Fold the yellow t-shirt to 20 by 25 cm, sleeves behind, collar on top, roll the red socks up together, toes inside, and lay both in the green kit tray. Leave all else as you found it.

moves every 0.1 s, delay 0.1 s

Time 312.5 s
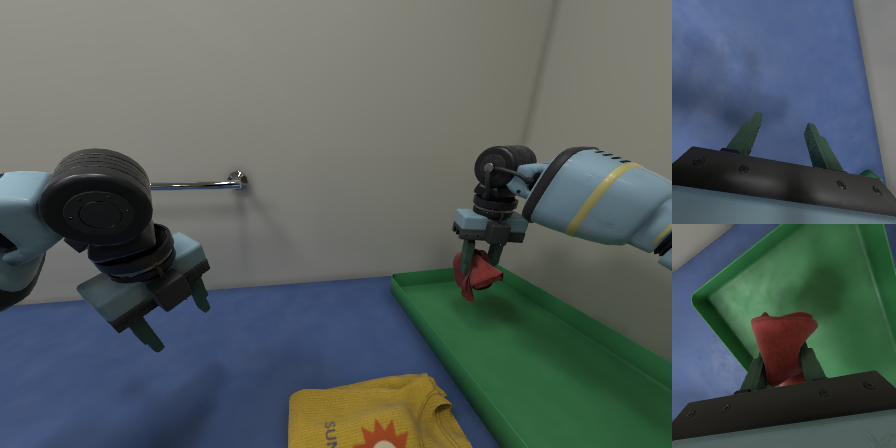C518 R572565363500600507599501489036e601530291 L442563324495594534547473584060e386530261 E492518

L493503505511480492500
L493503505512480491500
L494502506513481490500
L495501506513481489500
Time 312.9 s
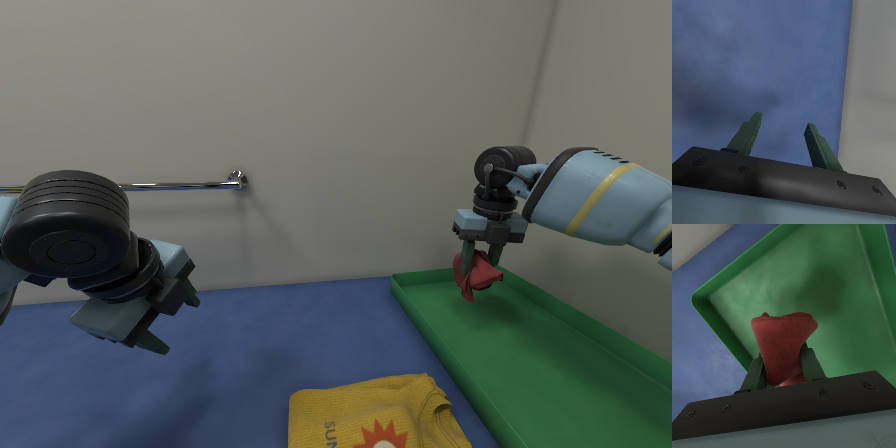C518 R572565363500600507599501489036e601530291 L439564326494587548517453587060e381534258 E492518

L496499506513480487500
L498498506514480485500
L499497507514481483500
L501496507514483482500
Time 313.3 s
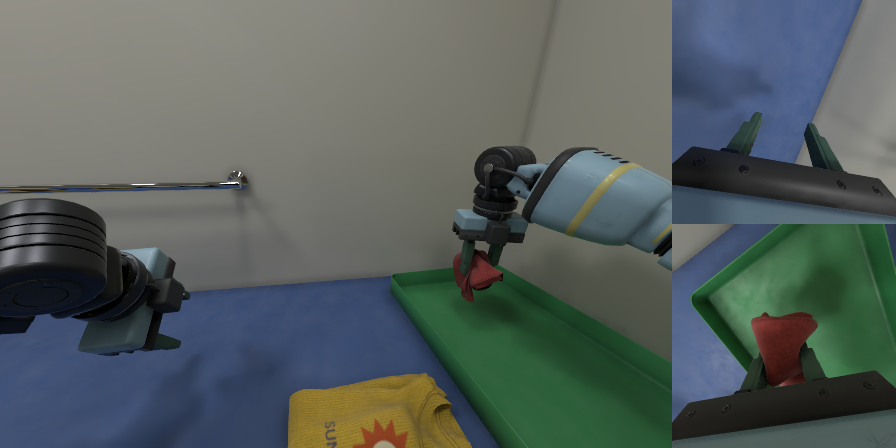C518 R572565363500600507599501489036e601530291 L438564329494577563481437575060e377539255 E492518

L503495507514484481500
L505494507513484479500e494508495
L507493508513485477500e496505496
L509491508513487476500e496505496
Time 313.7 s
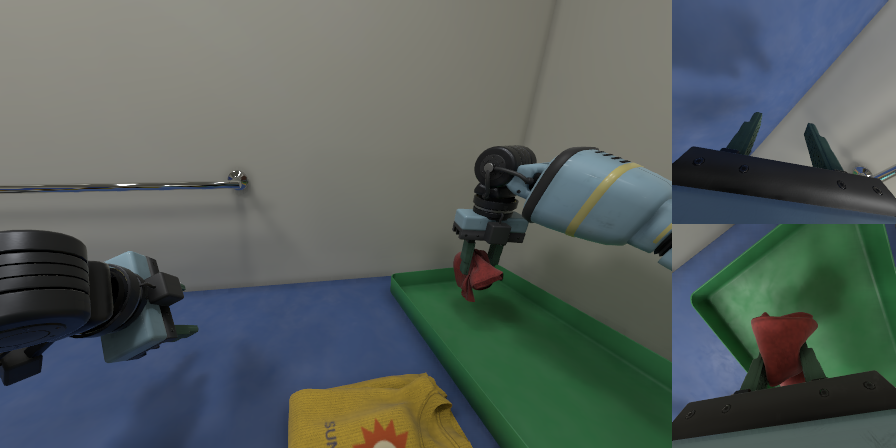C518 R572565363500600507599501489036e601530291 L439561332498564577446435553060e375543253 E492518

L511491508512489476500e498505498
L513491508511490475500e499507500
L516491508510492473500e500507501
L518491507510494472500e501504501
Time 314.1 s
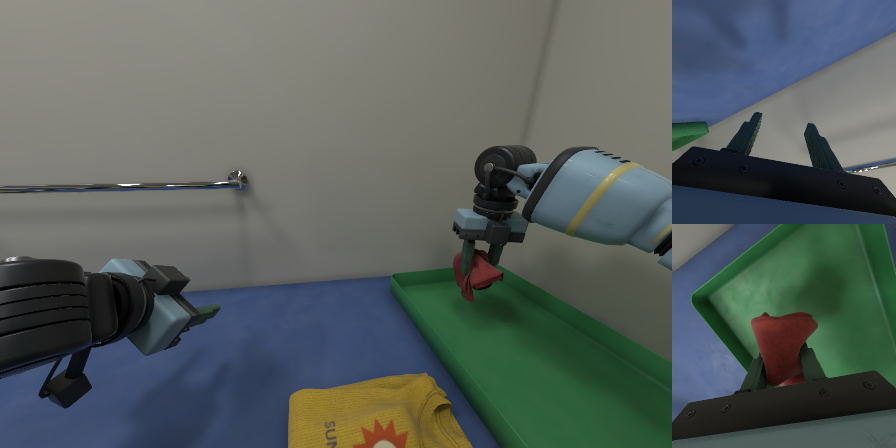C518 R572565363500600507599501489036e601530291 L444557336506549587418453532060e374545252 E492518

L518490506509495473500e500505501
L519490506507497473500e502506503
L521491505506498472500e503505504
L522492505505500472500e503504504
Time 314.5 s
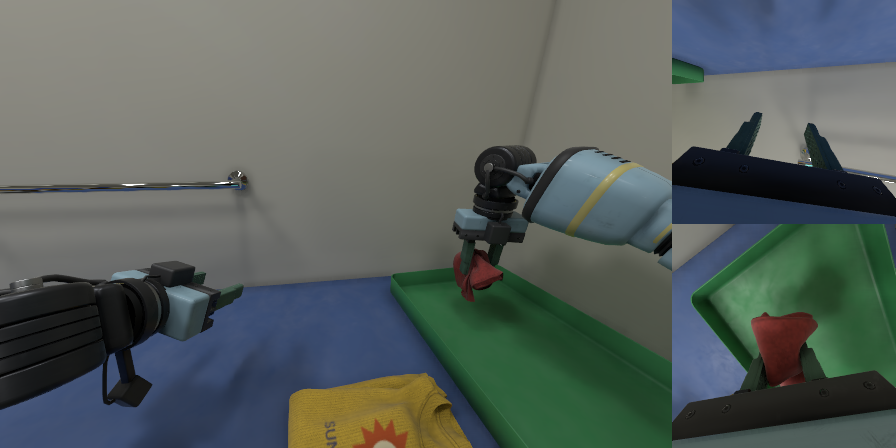C518 R572565363500600507599501489036e601530291 L452553338517533593403487522060e375547253 E492518

L523491503504502473500e505504505
L523493502502503474500e503504504
L523493501501504475500e505503505
L523494500500504475500e505505506
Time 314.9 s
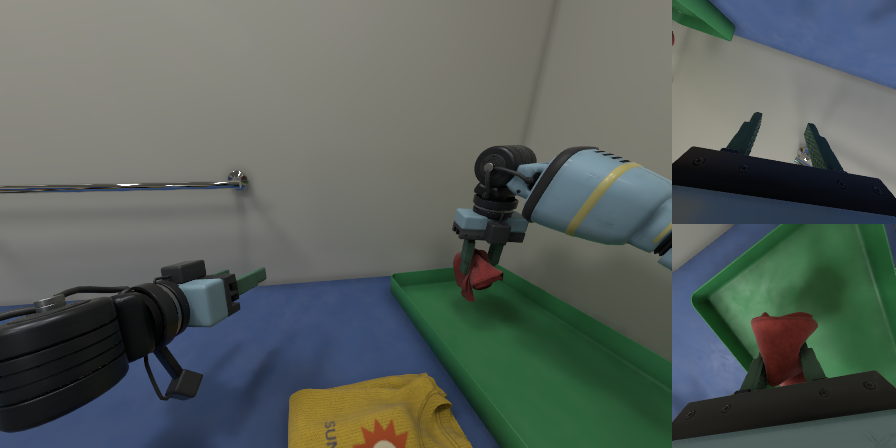C518 R572565363500600507599501489036e601530291 L462550340530519593406524525060e376549255 E492518

L523495499499505476500e505504506
L523496498498507478500e505503505
L523496497497507479500e505503505
L523498496496508480500e506503506
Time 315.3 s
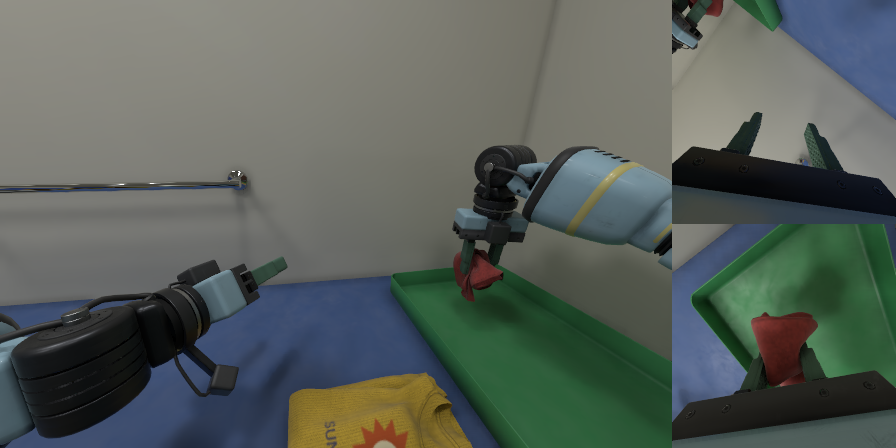C518 R572565363500600507599501489036e601530291 L472547339543509590423555531060e378550258 E492518

L522499495496508482500e505503505
L521500495495508483500e505503505
L520500494494508484500e505503505
L519501494494508486500e505503505
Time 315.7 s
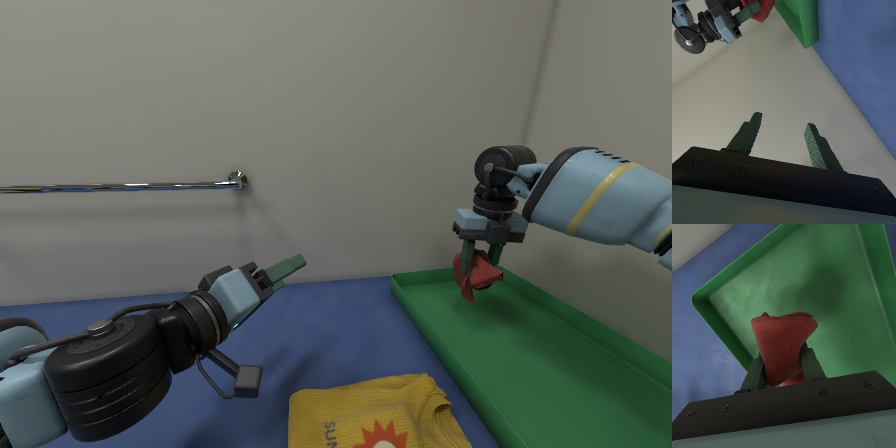C518 R572565363500600507599501489036e601530291 L482547337554502584444575535060e381552260 E492518

L517501494495508487500e505502504
L516501494494507488500e505502504
L515502493494507489500e505502504
L514502493494507491500e503502503
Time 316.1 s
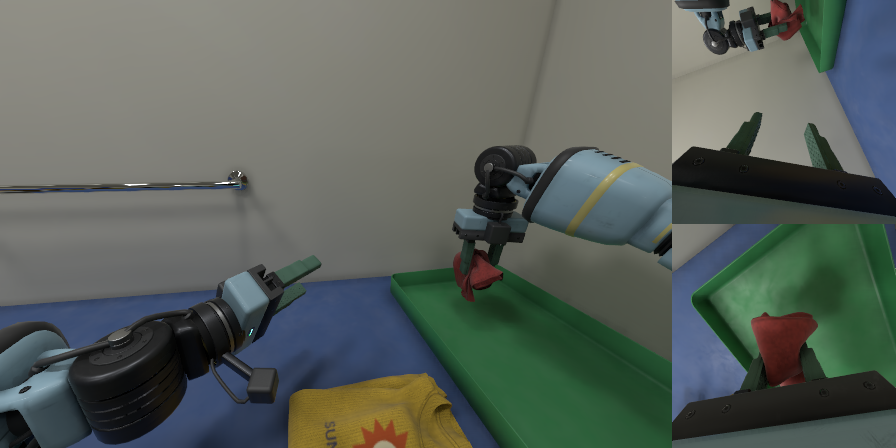C518 R572565363500600507599501489036e601530291 L489547335563497578464587532060e383553262 E492518

L512503494495506492500e503502503
L511502495495505493500e503501503
L510502495495505494500e502501502
L508502495496505495500e502501501
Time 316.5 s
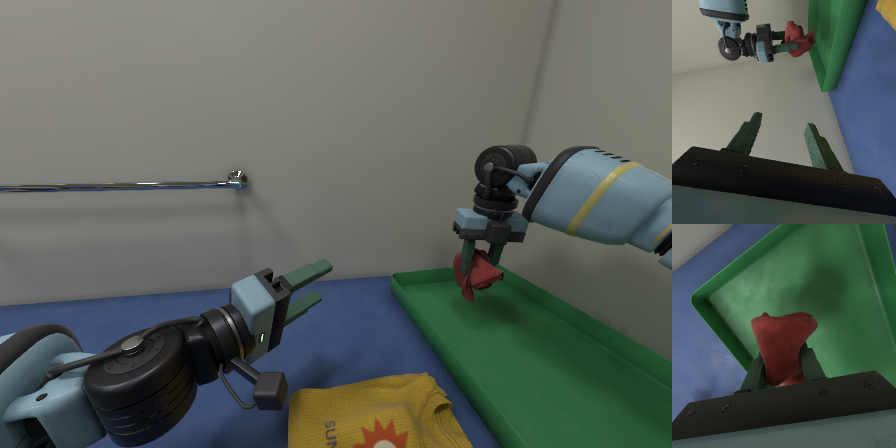C518 R572565363500600507599501489036e601530291 L494548332569496572477593528060e384553264 E492518

L506502496497504496500e502502501
L505502497497503497500e501501501
L505502498498502497500e502501502
L503501498499501498500e501500501
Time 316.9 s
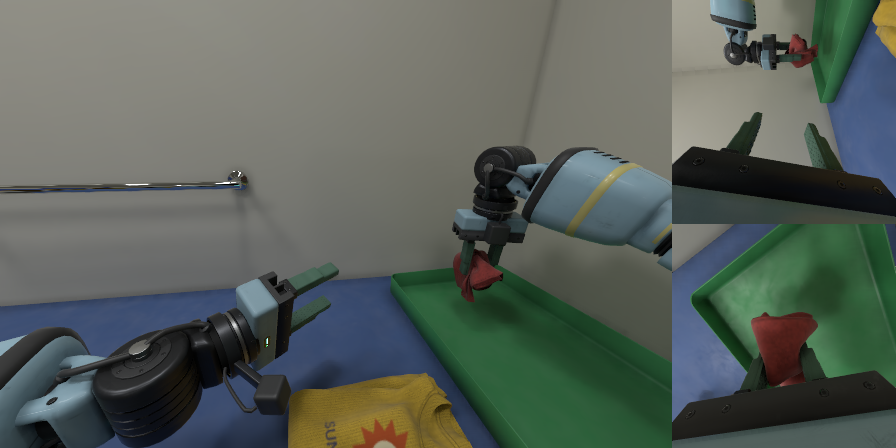C518 R572565363500600507599501489036e601530291 L497549331573495568484596524060e385554264 E492518

L501500499499501499500
hold
hold
R498499500500501500500 L500500500504499504500e500501500
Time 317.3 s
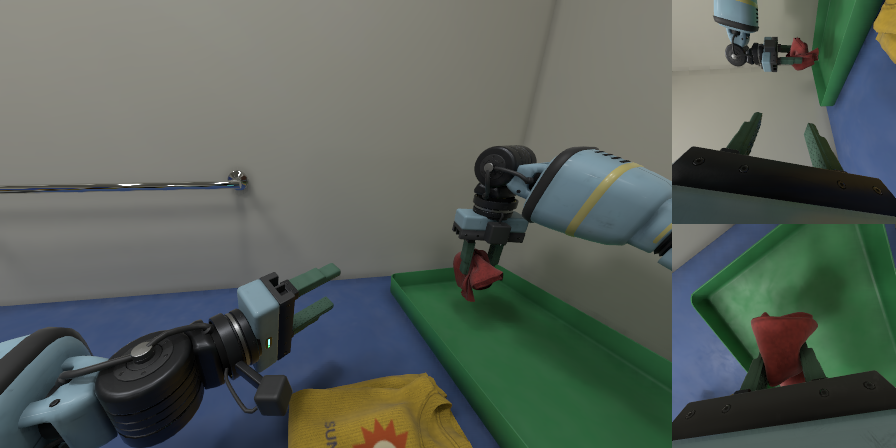C518 R572565363500600507599501489036e601530291 L498549330574495568485596524060e385554264 E492518

R495498500499502501500 L500500500509499508500e500502500
R492498499499502501500 L501500499511499510500e500503500
R491498499500503501500 L500500500511499511500e500503500
R490497499500503501500 L500500500511500511500
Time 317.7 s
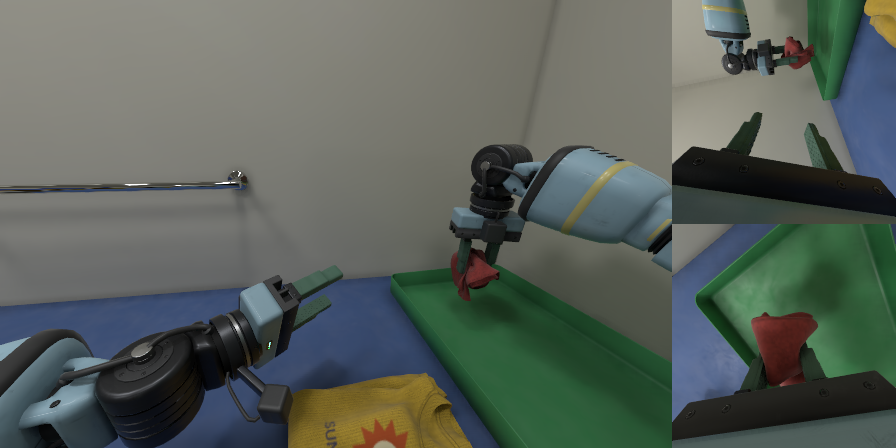C518 R570564363499600506599502487036e600530291 L498550330573495568474590535060e386555264 E492518

R489496499499504501500 L500500500512500510500e500501500
R488496499499504500500 L500500500512499511500
R487496499500504501500 L500500500512499511500
R486496499500505501500 L500499500513499511500
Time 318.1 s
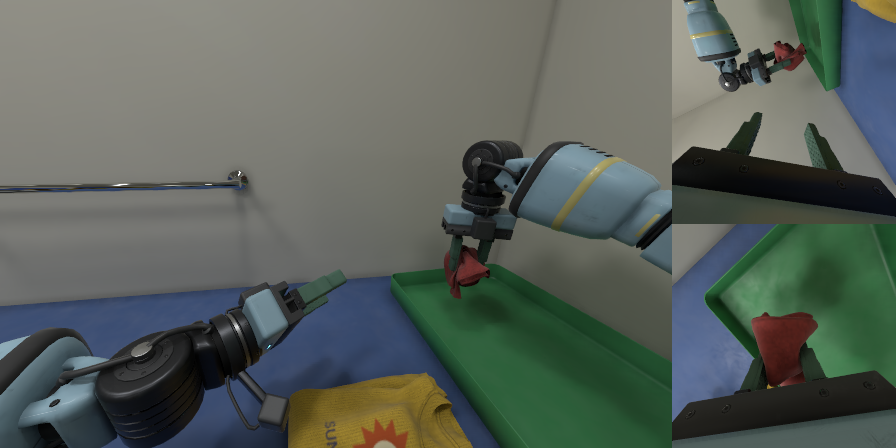C518 R565563363498600506598503481036e597529292 L498549330573495568460577549060e386554264 E492518

R485496499499505501500 L500500500513499512500
R484495499499505501500 L500500500513499512500
R484495498499506502500 L500500500513499512500
R484495497500506502500 L500501500513499513500
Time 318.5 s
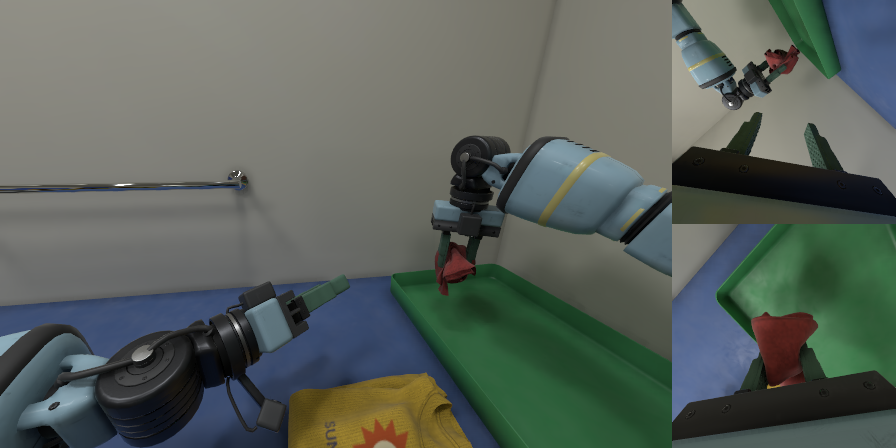C518 R558561362497600505596504473036e594528293 L498549330573494568447558562060e386551265 E492518

R484496497500506502500 L500500500513499513500
R483496497499506501500 L500500500514499513500
R482496496499507501500 L500500500514499513500
R482496496499507502500 L499500500514499513500e502488500
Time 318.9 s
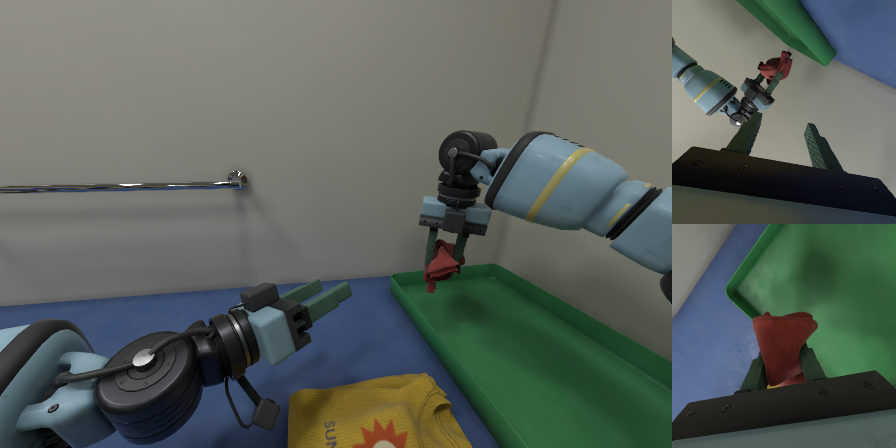C518 R551559361495600505593506464036e590527294 L498550330573495568437533570060e386547265 E492518

R483496495499507502500 L500500500514499513500
R483497494499507502500 L500500500514499513500
R483497493499506502500 L500500500514499513500e503486500
R483497493500506501500 L500500500514499513500
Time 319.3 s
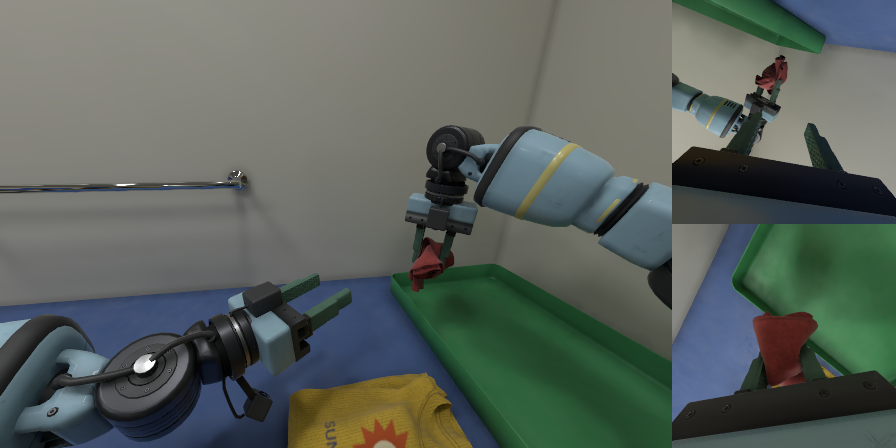C518 R544557359493600504589509454036e588526295 L497549330573495568432504573060e386542264 E492518

R483498493501506501500 L500499500514499513500
R483498493501506501500 L500500500514499513500
R484498493500506502500 L500500500514499513500
R485498493501506502500 L500500500514499513500e504486499
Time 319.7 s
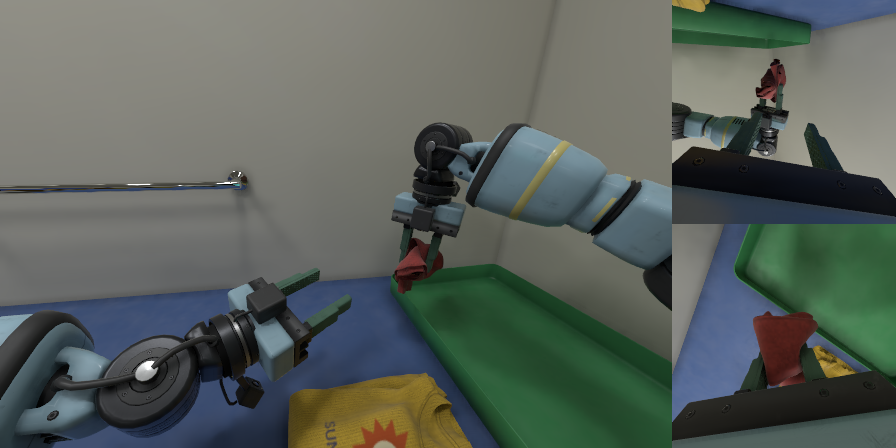C518 R536556356491599506584510447036e587526295 L498550330573495568433476570060e387537264 E492518

R485498493501506501500 L500500500514499513500
R485498494501505501500 L500500500514499513500
R485498494501505501500 L500500500514500513500
R486499494500505501500e497495499 L500500500513500512500e506487499
